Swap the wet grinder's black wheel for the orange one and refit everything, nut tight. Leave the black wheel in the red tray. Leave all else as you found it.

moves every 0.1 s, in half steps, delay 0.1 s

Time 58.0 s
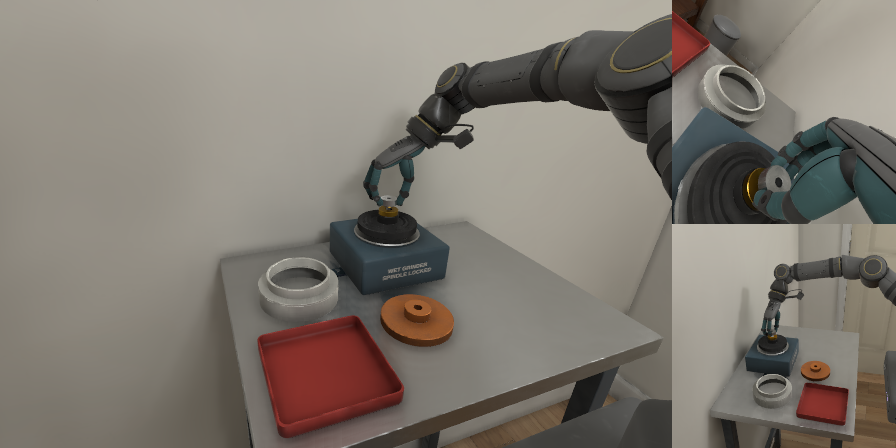C523 R525558410500600505401500487023t516522604i519556604m503557604e573503338

R502500502514450506500i499492498m501498499
hold
R500498504
hold
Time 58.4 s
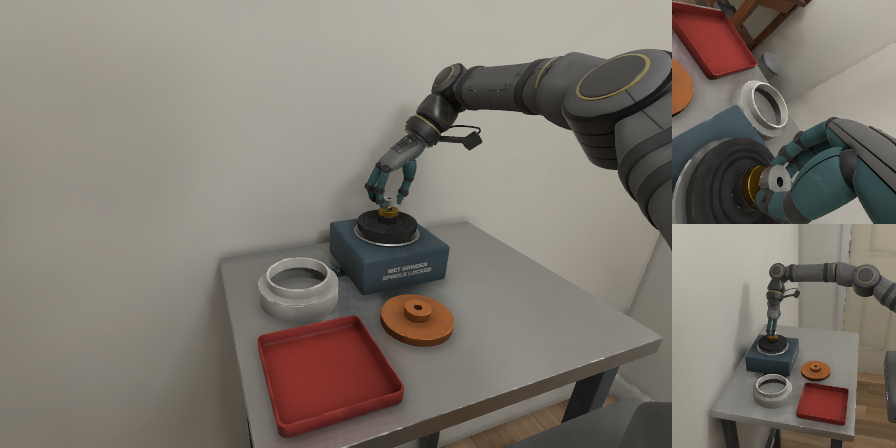C523 R526558410494599512409500459023t515522604i519557605m504558604e569510342

hold
R498498504498508498500t495512496i499492498m500496499
R498498504492520498500t498505499i499496500m500498500
R498498506482558496500t500499500i500501500m500501500
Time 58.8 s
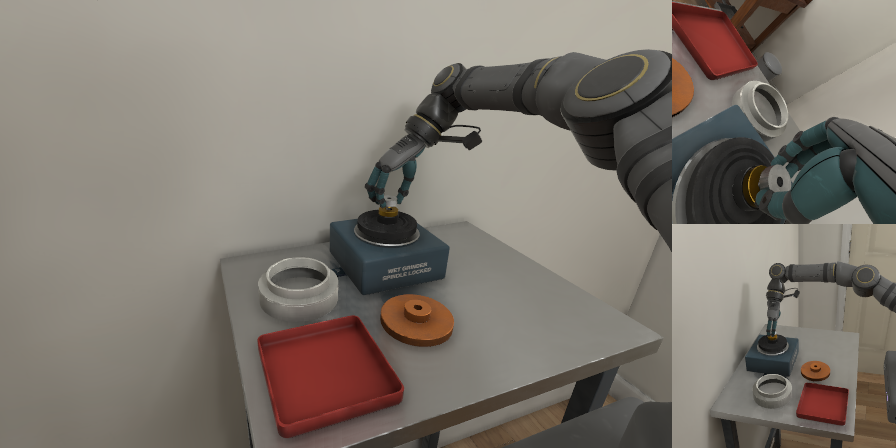C523 R526558410495599512409500459023t514522604i519557605m504558604e569510342

R498498508474596496500
R498498506478628498500t500499500i500502500m500502500
R500500502486644500500t500499500i500502500m500503500
R502500498494650502500t501498500i500503500m500504500
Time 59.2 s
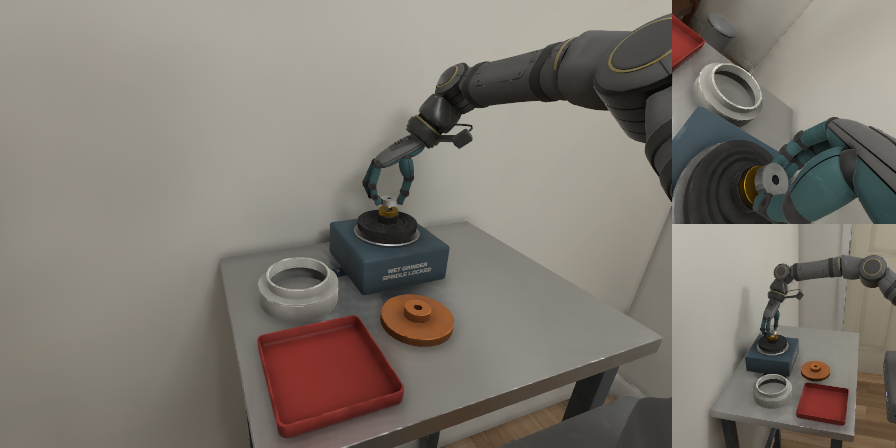C523 R525558411501600501400500509028t514518605i519559605m504560605e573503338

R504502496498652502500i500501500m500501500
R506502498500646502500t501500499
R506500500502638500500t500499500i500501500
R504496502504632500500t499499500m500501500
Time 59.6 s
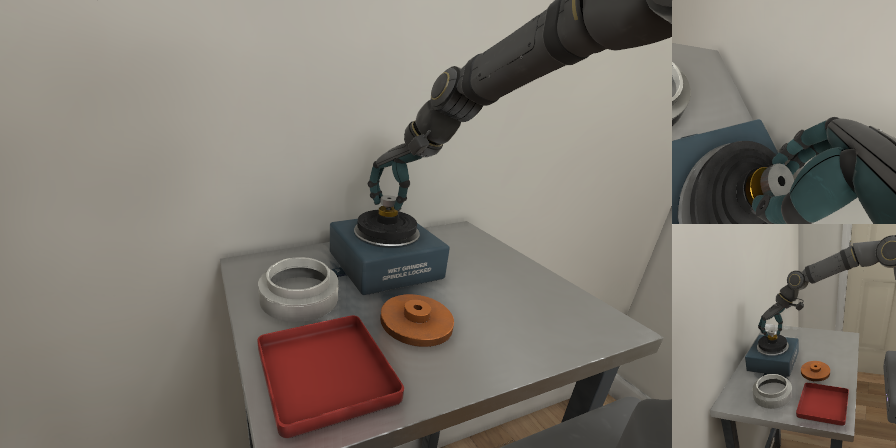C523 R525559410501600498439503579031t515517604i519561605m504561605e569484325

R502490502504626502500t498499500i499502500
R500488504506626502500t498499500
R500488504506634500500m500501501
R500488506504642496500
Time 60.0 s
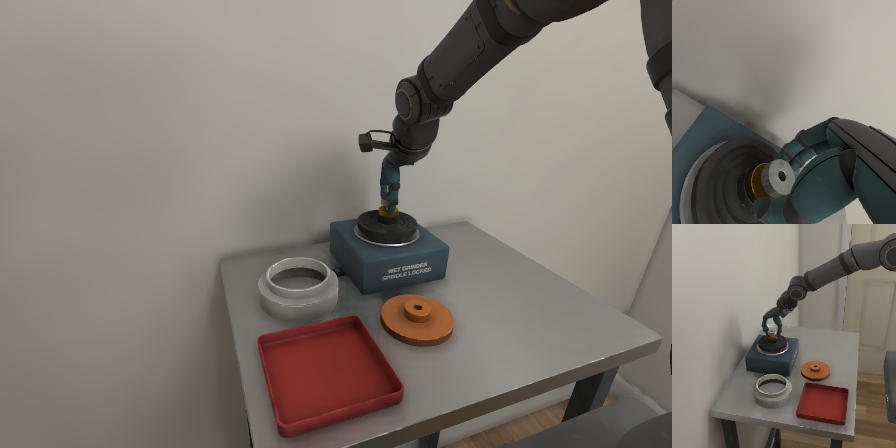C523 R526559409498600497505503600034t513516604i518563605m504563605e549478316

R500490504504650494500
R498492504504652494500
R496494500502648494500
R496498498502638496500
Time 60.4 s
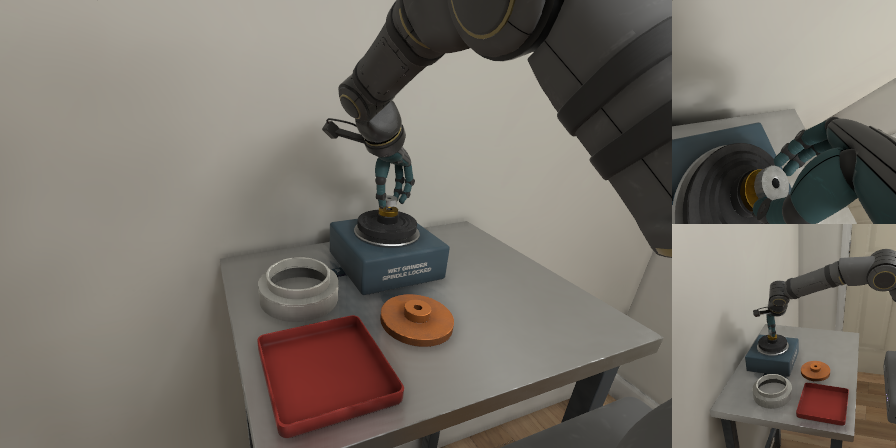C523 R526558410498600499569502572035t513516604i518563605m504563606e531487318

R496500496500602496500
R498502496498560498500
R498502496
hold
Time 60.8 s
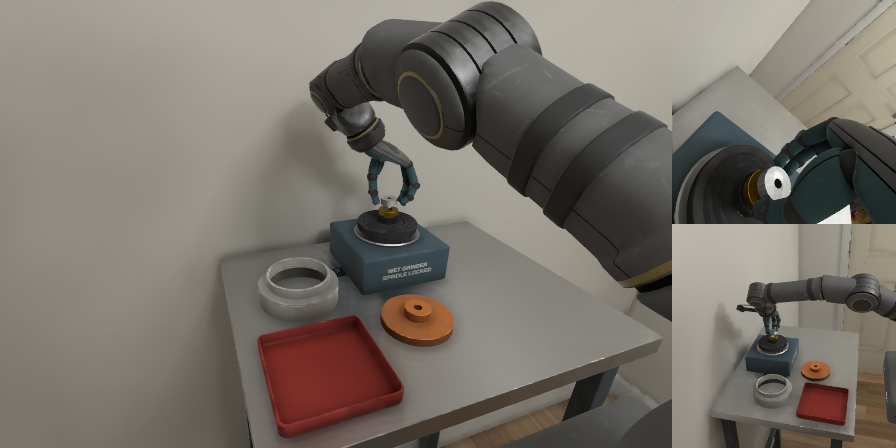C523 R526558410500600501599500516035t513515604i518563605m504563606e526503328

hold
hold
hold
R502500500500498500500t500505500i500496500m500495500
R502500500500494500500t500510500i500491500m500489500
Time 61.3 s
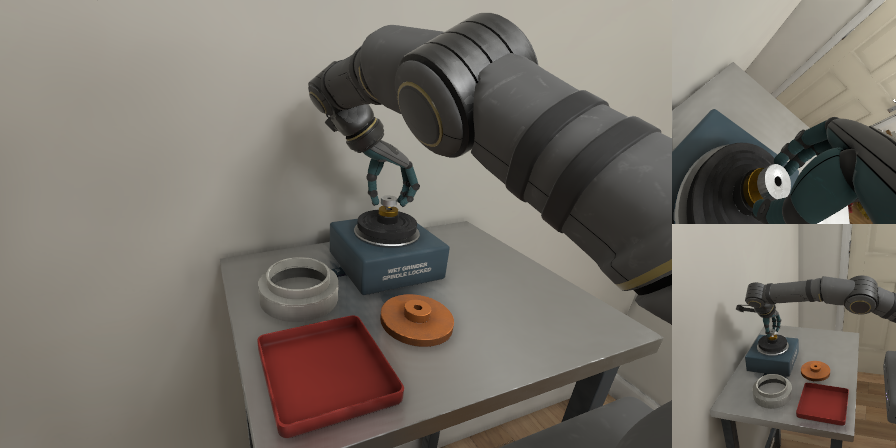C523 R526558410500600500599500514035t513515604i518563605m504563606e526505330

R502498500500490500500t500503500i500499500m500499500
R502498500500480500500t500507499i500496500m500498499
R502498502500444500500t501513497i500493498m500498498
R502498502500406500500t501516495i499490497m500496498
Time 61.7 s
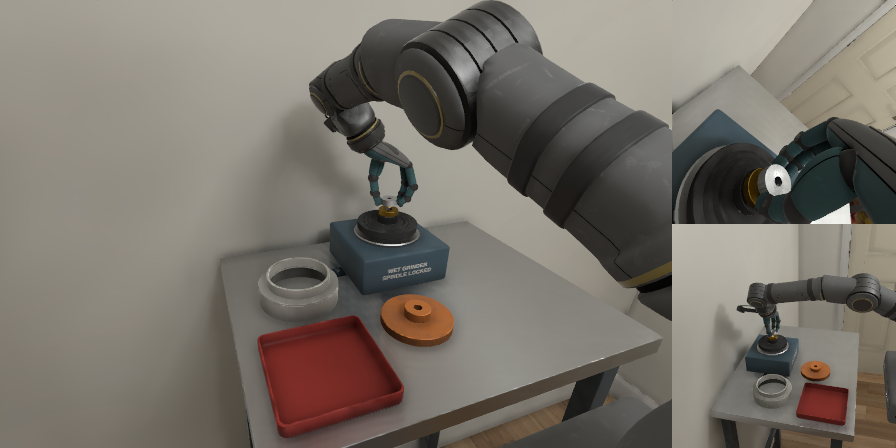C523 R525558410500600500598500521025t513520605i518559605m504558605e525503328

R504498500500376500500i499492498
R504498498500362500500t501517495i499492498m500495499
R504498498500356500500i500492498
R504500498500354502500
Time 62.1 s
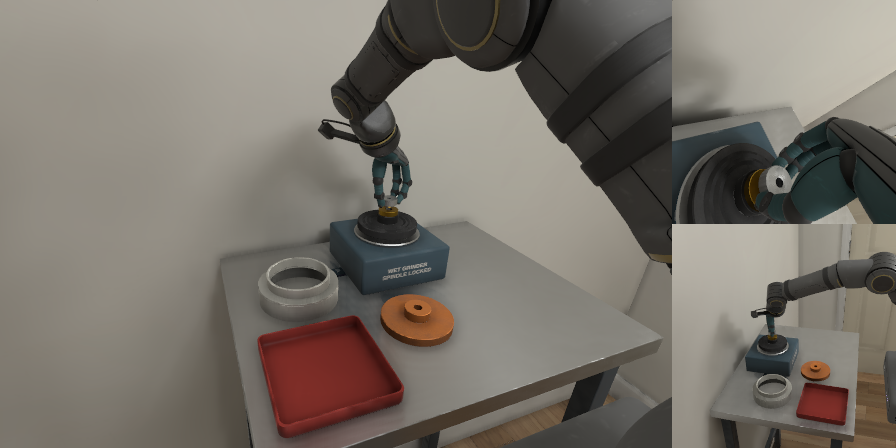C523 R525558410500600499565501576023t514521604i517556605m503557605e529488318

R504500498502358502500t499517496
R504500500502366500500
R504500502504370500500
R504500502502374500500t498514495i499490497m501494498
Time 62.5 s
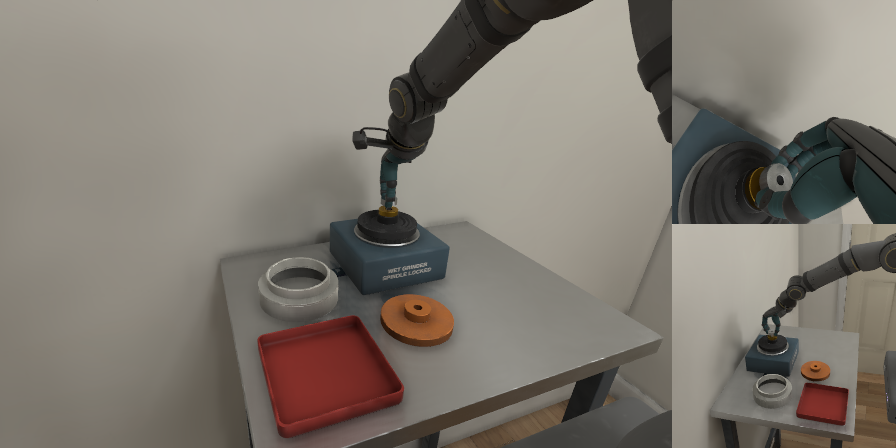C523 R525559410500600498493502600022t515523604i518558605m503557605e546478316

R504498504502370502500
R502494504502364504500
R502492506500358506500
R504490506500356506500
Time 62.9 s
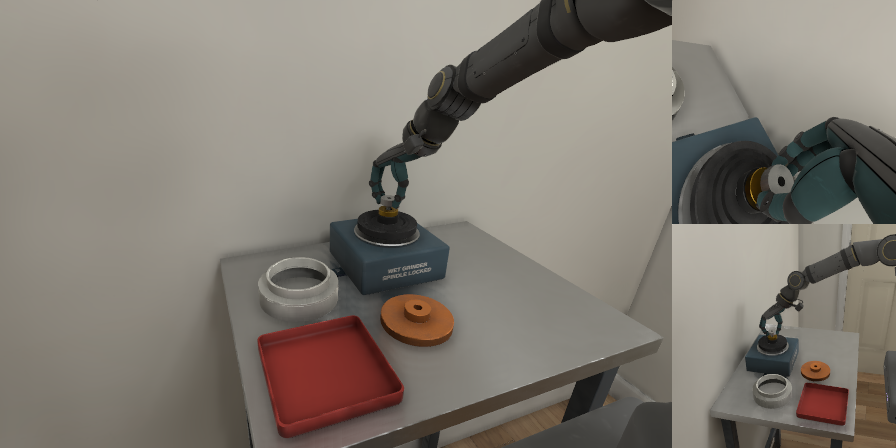C523 R525559410503600499428503570023t513522604i518557604m503557605e566482323

R504490506504356506500
R504490504510358504500t499517496i500492499m500496499
R506492500512378504500
R506500498508420502500
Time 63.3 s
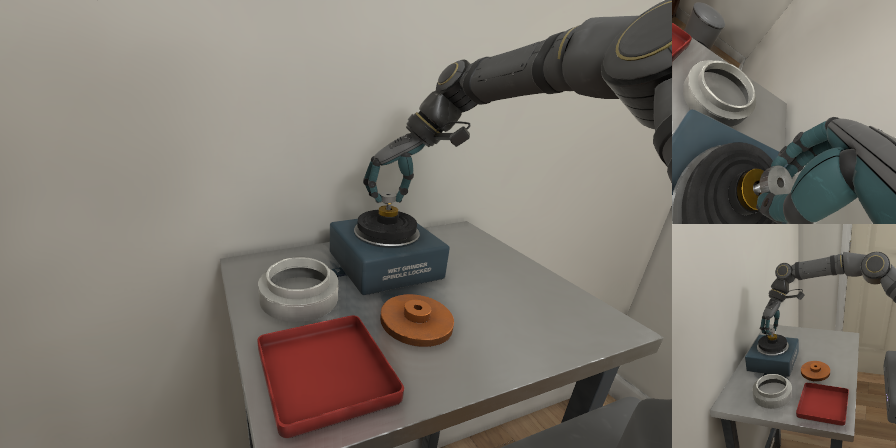C523 R525557411501600503400501498023t512522604i518557605m503557605e573500336

R506502496504460502500t501515496i499491497m500493497
hold
hold
hold
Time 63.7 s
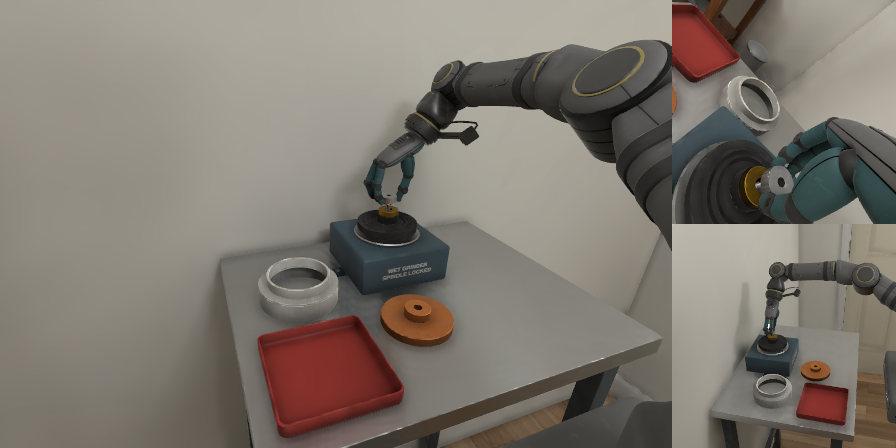C523 R526557410498600506404500473022t511522604i518557605m503557605e568508341

R500488500
R500480500
R500478500t503515496
hold
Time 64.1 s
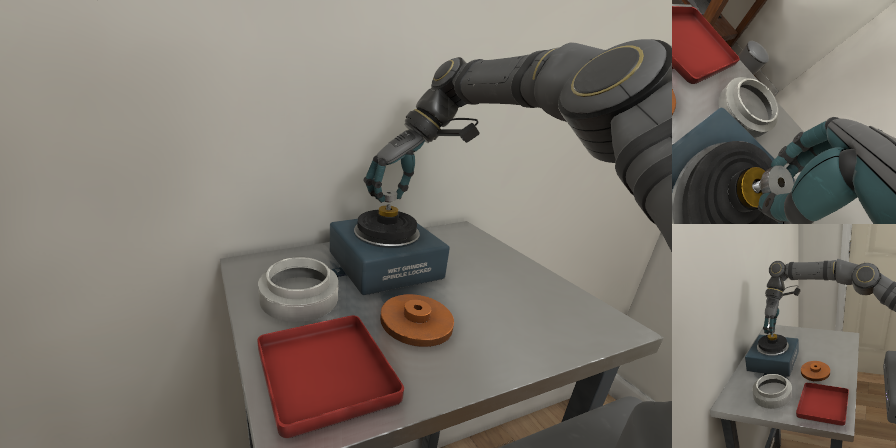C523 R526556410498600506404500472022t511522604i518557605m503557605e568508341

hold
hold
hold
R522496482500508500500
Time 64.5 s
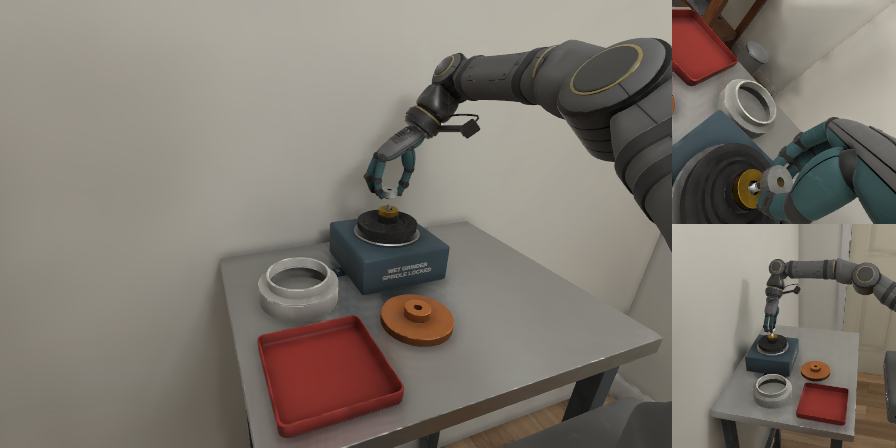C523 R526554410498600506404500472022t513522604i518557605m503557605e568508341

R544496460500516500500e574438455
R571508435500526500500
R585528419500532500500
R589550413500534500500
